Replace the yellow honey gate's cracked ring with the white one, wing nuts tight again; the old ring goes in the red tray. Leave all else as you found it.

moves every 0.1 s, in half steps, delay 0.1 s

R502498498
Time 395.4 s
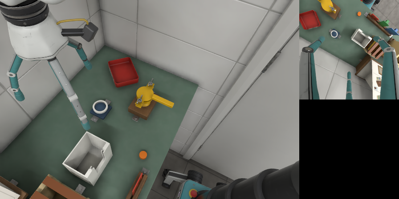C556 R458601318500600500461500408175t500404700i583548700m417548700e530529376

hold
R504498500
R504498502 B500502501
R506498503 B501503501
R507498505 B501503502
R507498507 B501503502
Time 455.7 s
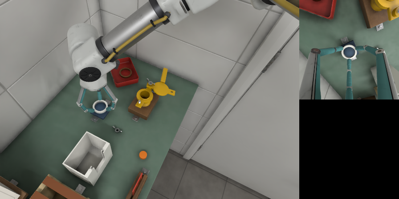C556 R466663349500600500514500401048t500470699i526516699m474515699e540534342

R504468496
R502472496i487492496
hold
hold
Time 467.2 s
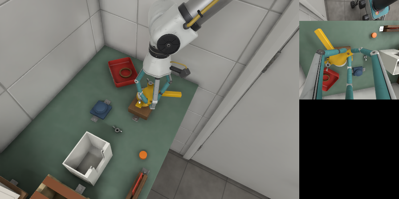C556 R509646344497599483411490456017t500484698i510507698m486510699e572505339

R455494509494568497500
R467496508498550500500
R480496504498532500500
hold
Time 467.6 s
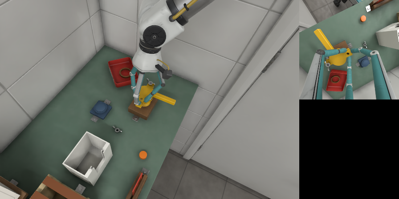C556 R502646346492598482401490491017t500484698i510506698m485509699e569507340

hold
hold
Rt500514495i486492494m518485491
hold
hold
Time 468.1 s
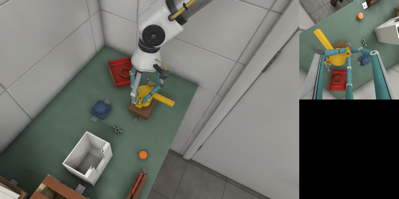C556 R501646346491598482401490496017t500484698i510506698m485509699e569507340

hold
hold
R502496498
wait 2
R504498498504500500500m518484492
R504500496506500497500
R503506494511500495500
R501510492515500492500
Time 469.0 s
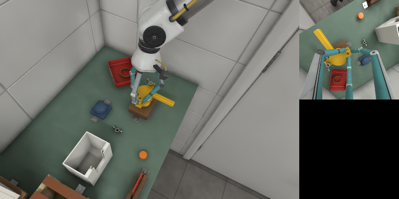C556 R501646346491598483401490496017t500483698i510506698m486509698e569507340

R499516490521500490500
R497516490523500489500
R497514492519500492500
R499510494515500494500
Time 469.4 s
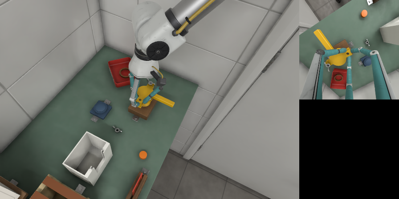C556 R501648345496600492400496495017t500483698i510506698m486509698e567508341

hold
hold
hold
R502498498i487493495m517483492
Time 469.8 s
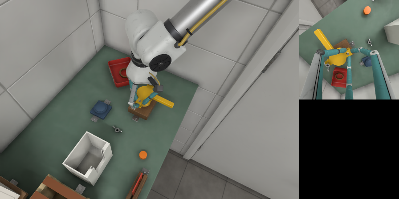C556 R501650345499600498400499495017t500483698i510506698m486509698e565510341

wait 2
Rt500508498i493496498m509491497
Rt500501500i499500500m501500500
Rt500499500i501500500m499501500
Rt500498500i501501500
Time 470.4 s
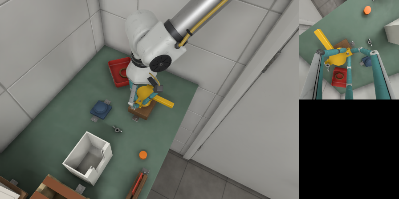C556 R501650346499600499400499495019t500483699i511506698m485509699e565510341

Ri501501499m499500499
Rt500498500i502501500m498501500
Rt500492500i510506500m492504500
Rt500491500i510506501
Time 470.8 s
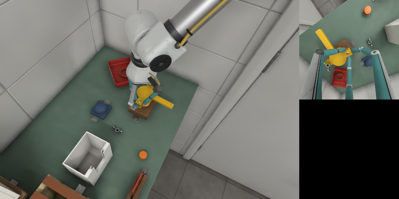C556 R501650346499600499400499495023t500480699i513507698m483511698e565510341

Rt500494501i509505501m495502501
hold
R502488498
R502470496
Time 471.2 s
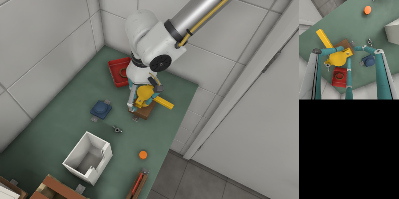C556 R501650346499600499400499495042t500472699i523513699m476514699e565510341

R495452491500480500500
R481442478502444500500
R465446460502406500500e504500500
R447460444502376500500
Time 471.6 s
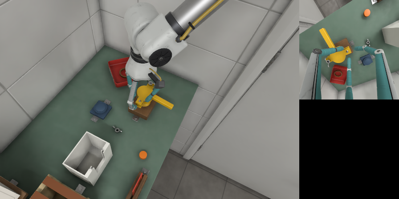C556 R500644345499600499401499485042t500472700i523513699m476514700e567507341

R434482433502360500500
R429506428502350500500
R434534433502348500500
R447560444500346500500
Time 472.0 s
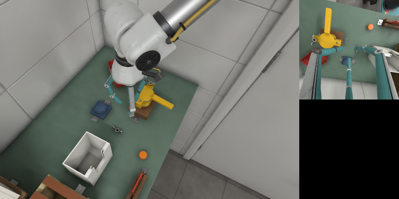C556 R491640336500600500435500424042t500472700i524513699m476514700e564511342

R463578458500354500500
R477582472500364500500
R488574483500388500500
R497556490502416500500
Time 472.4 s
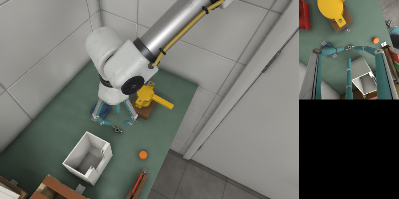C556 R483651329500600499510499400042t500472700i524513699m476514700e554521343

R500536496502444502500
hold
hold
hold
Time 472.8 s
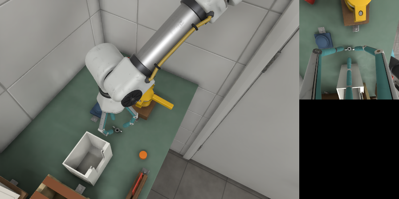C556 R482659328500600500547500412042t500472700i524513699m476514700e550526343

hold
hold
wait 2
R504512496t500501500m501500500
R503526494500498500500t500506499i494497499m507496498
